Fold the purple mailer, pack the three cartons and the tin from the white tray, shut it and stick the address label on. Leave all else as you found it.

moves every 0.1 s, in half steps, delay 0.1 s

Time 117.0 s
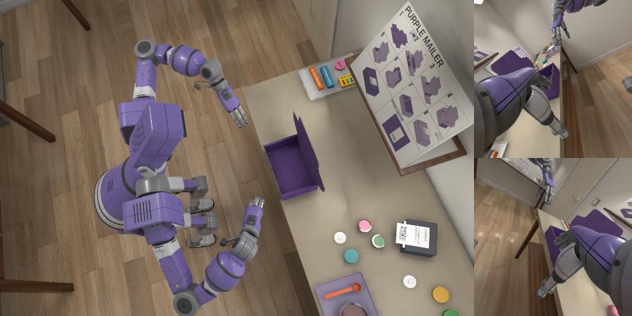C568 R460863333504598522521478595096t515488623i521606624m504606625r487607622e403849259 L442862440511598482448521583096t515512623i521394624m504394626r487393622e361820501

B527537475
B527537475
L500500500 B527536475
B527536475
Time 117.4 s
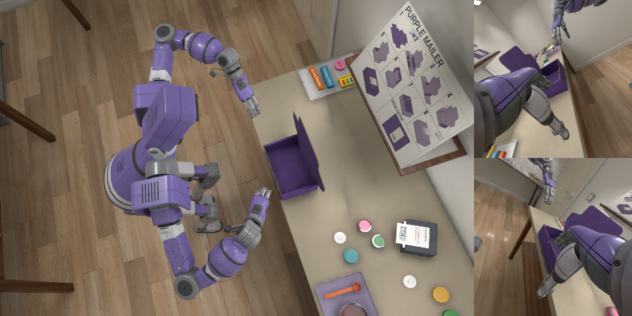C568 R466863343506598521528478593096t515488623i521606624m504606625r487607622e403849274 L456862451509598481455521587096t515512623i521394624m504394626r487393622e381820518

B526536475
B525535476
B524533478
B522530479
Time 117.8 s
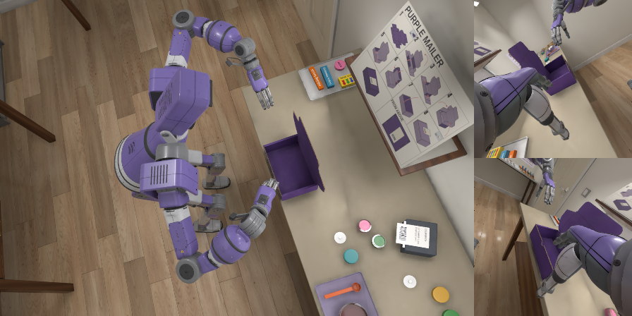C568 R473863351507598521535478591096t515488623i521606624m504606625r487607622e405849287 L471862460508598481462521590096t515512623i521394624m504394626r487393622e400820532

B520527481
R498500498 B518525483
B515521486
B512518488
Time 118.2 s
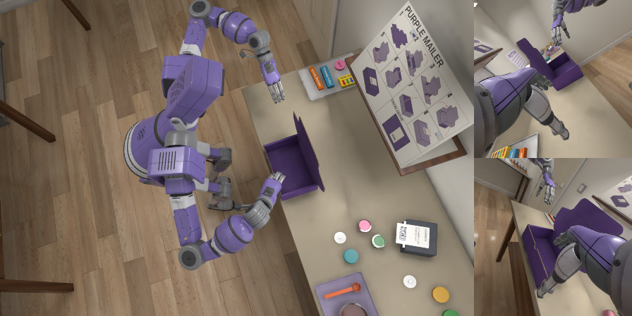C568 R478863358508598520540478589096t515488623i521606624m504606625r487607622e406849296 L482862466507598480467521592096t515512623i521394624m504394626r487393622e415820542

B510514490
B508511492
B505507495
hold
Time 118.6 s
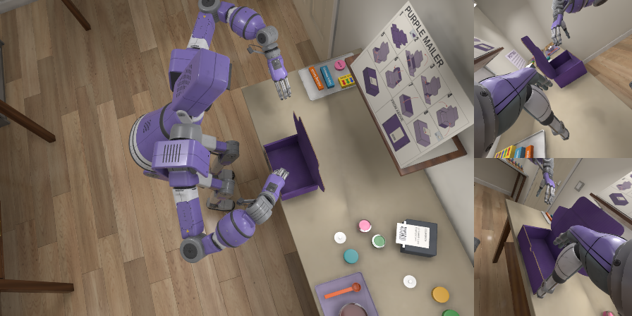C568 R481863360509598520543478588096t515488623i521606624m504606625r487607622e407849301 L488862468506598480469521593096t515512623i521394624m504394626r487393622e422820546

hold
hold
hold
hold
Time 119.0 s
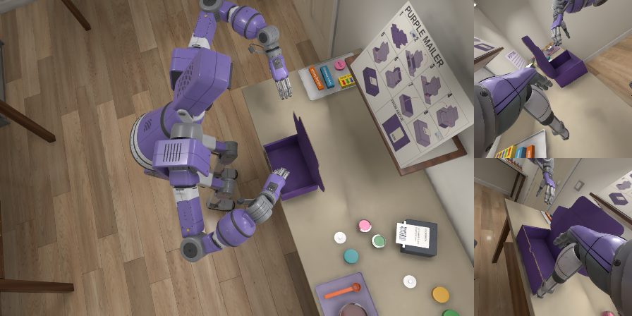C568 R480863360509598520543478588096t515488623i521606624m504606625r487607622e407849300 L488862468506598480469521593096t515512623i521394624m504394626r487393622e422820545

hold
hold
L543506512506500496500t500493502i500503501m500502500r500502500
L585510524510500492500t500487501i500508501m500508499r500508500
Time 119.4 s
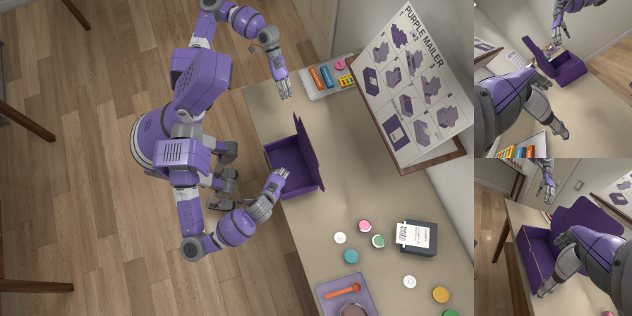C568 R480863360509598520543478588096t515488623i521606624m504606625r487607622e407849301 L492863470508598482470520593096t515511623i521395624m504394626r487394622e424821545

L599512526512500490500t500485501i500511501m500511500r500511500
L599514528511500488500t500489500i500512500m500511500r500511500
L597512528511500488500t500495500i500511500m500512500r500511500
L599512528513498487500t500496500i500504500m500510500r500510500e561510473
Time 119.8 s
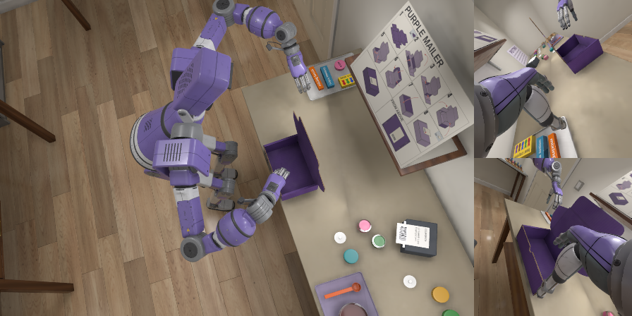C568 R481863360509598520543478588096t515488623i521606624m504606625r487607622e407849301 L514865475516598489471515595070t515495625i521410625m504409625r487408622e438825540

L601514528513498487500t500496500i500505500m500505500r500504500e563504469
L601512528513498487500t500498500i500501500m500499500r500503500
L597512528513500487500t500494500i500504500m500500499
L599512530513500487500t500501500i500500499m500501500
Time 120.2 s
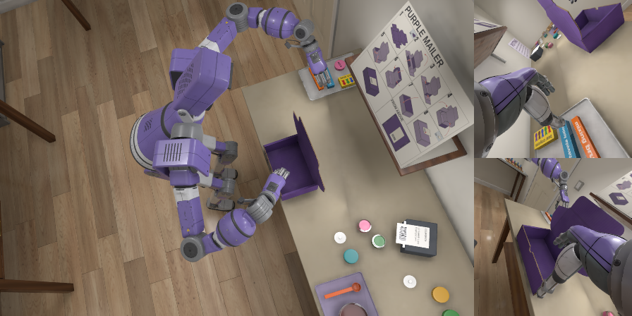C568 R481863360509598520543478588096t515488623i521606624m504606625r487607622e407849300 L536868481524597499472508596063t515491625i521414626m504413625r487414622e452827532

L599512530511498488500t500497500i500502500m500503500
L601514528511498488500t500501499i500500501m500501500
L599516528513500487500i500500501
L591522524513500487500t500502500
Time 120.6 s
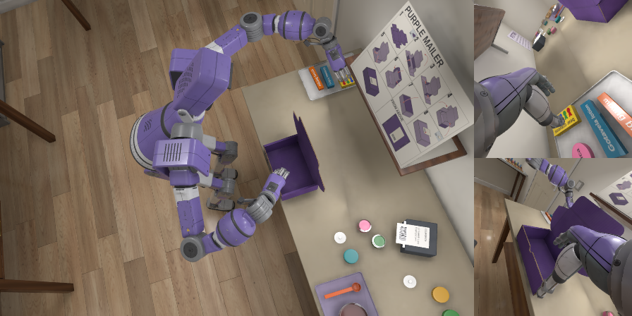C568 R481863360509598520543478588096t515488623i521606624m504606625r487607622e407849300 L558871487532595506472503596060t515490624i521415626m504415625r487415622e467829518

L561544517i500500499e541506438
L528562509506498494500
L510542506
L504516502
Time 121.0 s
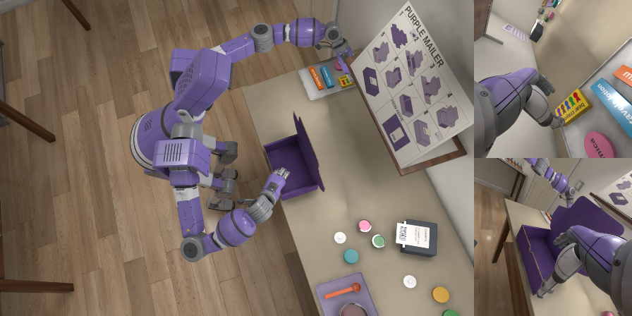C568 R481863360509598520543478588096t515488623i521606624m504606625r487607622e407849301 L567881490536593511471500596062t515492624i521415625m504415625r487415622e473831509

L502500500500500500500
hold
hold
hold
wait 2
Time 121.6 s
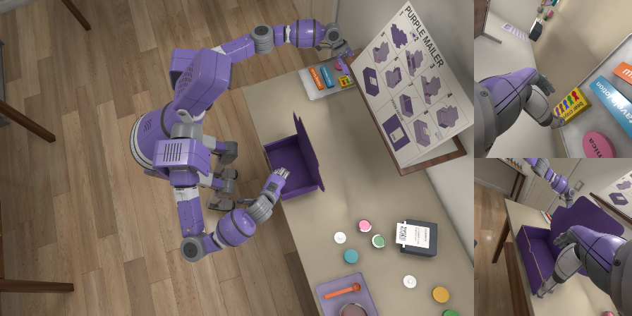C568 R481863360509598520543478588096t515488623i521606624m504606625r487607622e407850301 L567881490536593511471500596062t515492624i521415625m504415625r487415622e473831508

L494518500
L490536500
L492540502
L498536500
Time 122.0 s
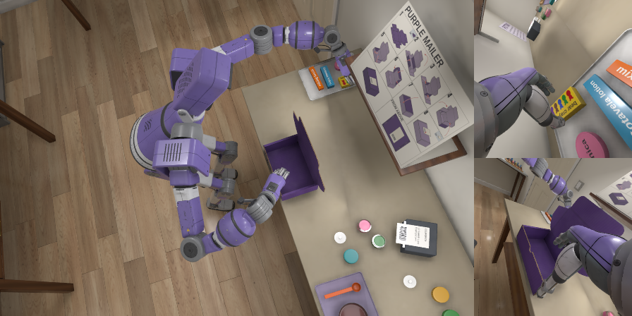C568 R481863360509598520543478588096t515488623i521606624m504606625r487607622e407850301 L566887490536593511471500596062t515492624i521415625m504415625r487415622e472834509

L500534498
L500532500
L500520502
L500506500
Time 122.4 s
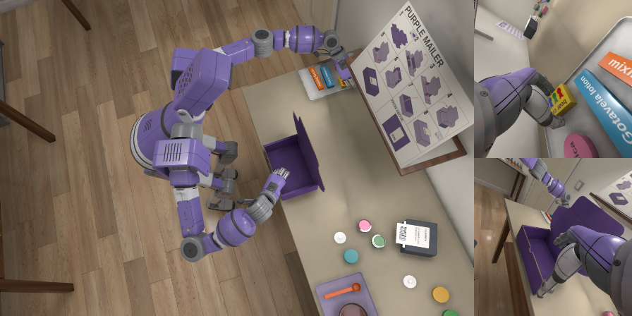C568 R481863360509598520543478588096t515488623i521606624m504606625r487607622e407850301 L566893490536593511471500596062t515492624i521415625m504415625r487415622e472837507

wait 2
Lt500499500i500502500m500501500r500501500
Lt500495500i500501500m500505500r500505500
hold
Lt500495500m500505500r500505500
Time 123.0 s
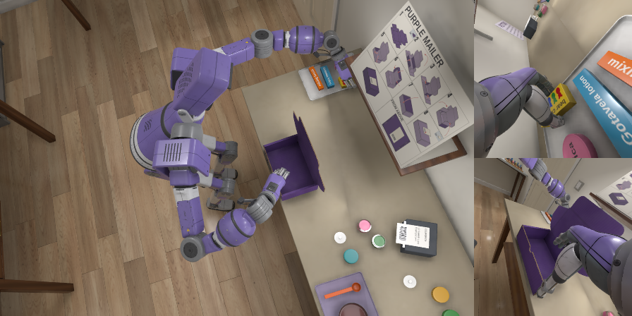C568 R481863360509598520543478588096t515488623i521606624m504606625r487607622e407849301 L566893490536593511471500596056t515488624i521415625m504419625r487419622e472837507

Lt500496500m500505500r500505500
Lt500496500m500505500r500505500
Lt500496500m500505500r500506500
Lt500499500i500502501m499500500r500501500
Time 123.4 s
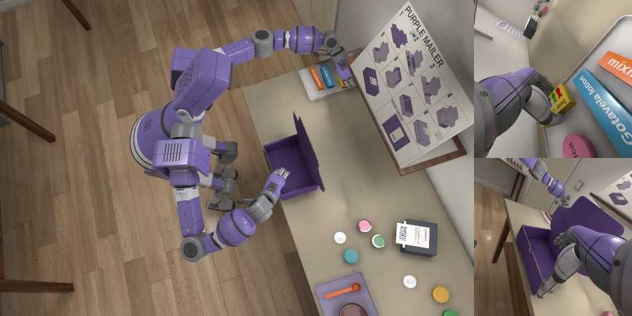C568 R481863360509598520543478588096t515488623i521606624m504606625r487607622e407849301 L566893490536593511471500596051t516485625i521415625m504423625r487425622e472837507

Lt500494499i500505500m500501499
Lt500490498i500507500m500502499
Lt500490498m500504499
Lt499490499i500506500m500507499r500502500
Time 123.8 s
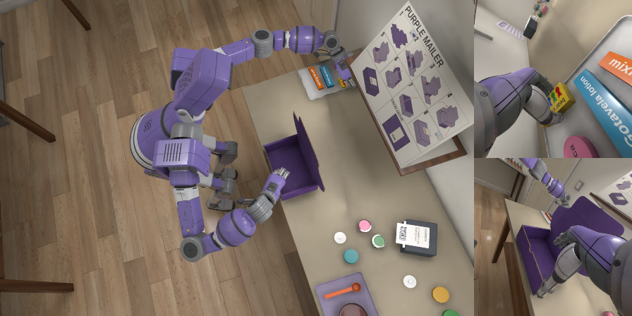C568 R481863360509598520543478588096t515488623i521606624m504606625r487607622e407849301 L566893490536593511471500596047t516482624i521419625m504421625r487424622e472837507

Lm500508499
hold
Lt501490499
L500482500
L500456500
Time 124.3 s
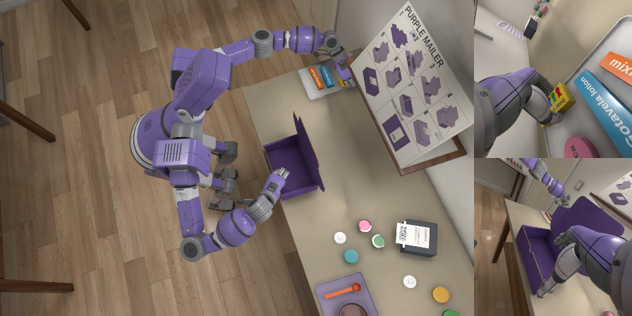C568 R481863360509598520543478588096t515488623i521606624m504606625r487607622e407850301 L565893490536593511471500596046t515482624i521421625m504422626r487426622e472837508

L494436498
L484432497498500500500e483468535
L460442490494502504500e470472549
L429460481490502508500e449482566
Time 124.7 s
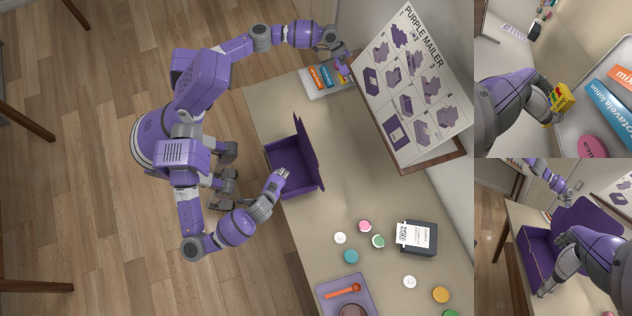C568 R481863360509598520543478588096t515488623i521606624m504606625r487607622e407849301 L563880489536593510471501596046t516482624i521421625m504422626r487426622e468831516

L411472476488500510500t499490498i500502499
L405478472489500512500
L405480472487500513500
L403480472487502513500
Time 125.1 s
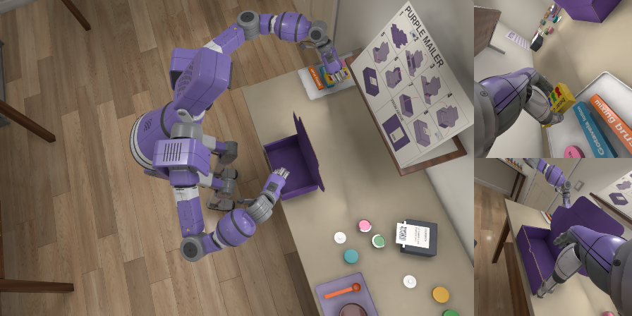C568 R481863360509598520543478588096t515488623i521606624m504606625r487607622e407849301 L543874484528596503471506596046t516482624i521421625m504422626r487426622e454829530

L403480472487502513500
L405478472487500513500e441482536
L403480472487500513500
L405480472486502511500
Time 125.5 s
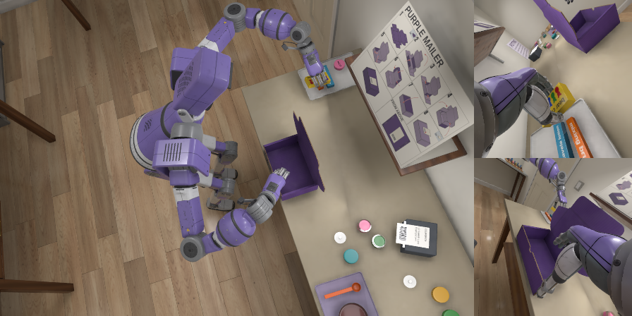C568 R481863360509598520543478588096t515488623i521606624m504606625r487607622e407850301 L522869478520598494471512595046t516482624i521421625m504422626r487426622e441826539

L407480474486502511500
L405480474489500512500t498490498i500503500
L403480472489500512500
L407480472487502513500
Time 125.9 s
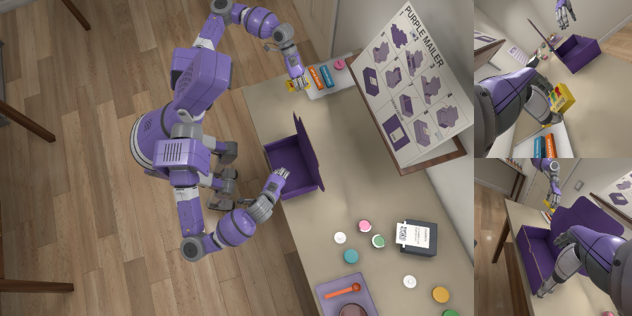C568 R481863360509598520543478588096t515488623i521606624m504606625r487607622e407849301 L500865473512598486470517594046t515482624i521421625m504422626r487426622e427822544

L435486481490502510500
L472494491
hold
hold
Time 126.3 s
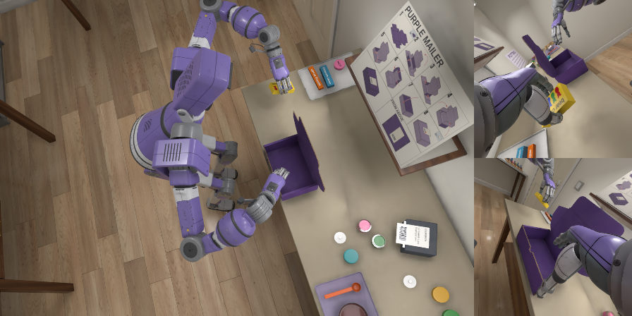C568 R481863360509598520543478588096t515488623i521606624m504606625r487607622e407849301 L489863469507598481469521593046t515482624i521421625m504422626r487426622e422821545

hold
hold
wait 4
Lt500490499m501508498
hold
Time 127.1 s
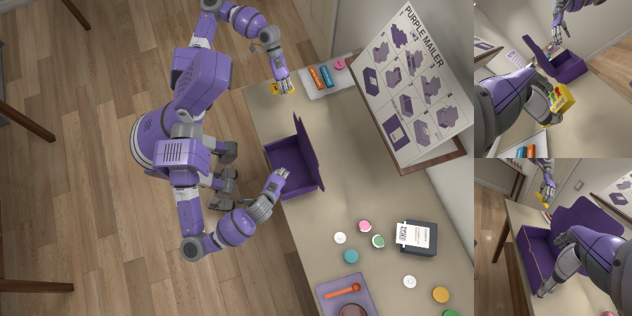C568 R481863360509598520543478588096t515488623i521606624m504606625r487607622e407849301 L489863469506598480470521593046t515482624i521421625m504422626r487426622e422821545

hold
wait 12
Lt501490499
B498498501
B493493503
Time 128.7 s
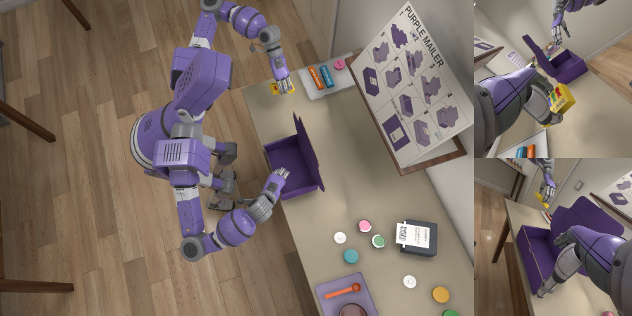C568 R481863360509598520543478588096t515488623i521606624m504606625r487607622e407849300 L489863469506598480470521593046t515482624i521421625m504422625r487426622e422821545

B488487506
B482481508
B478477510
B474473512
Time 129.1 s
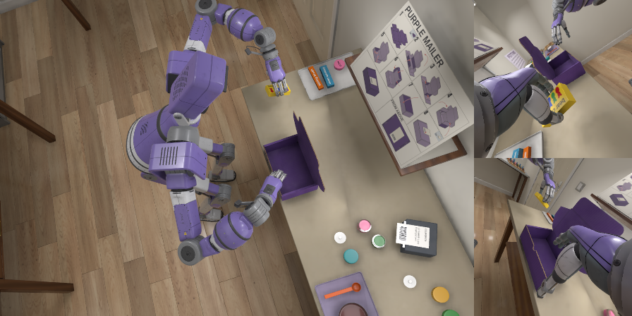C568 R475863356508598520541478589096t515488623i521606624m504606625r487607622e402849294 L482863465507598480468521592046t516482624i521421625m504422625r487426622e411821539

B470469513
B467466515
B466464516
B466464516
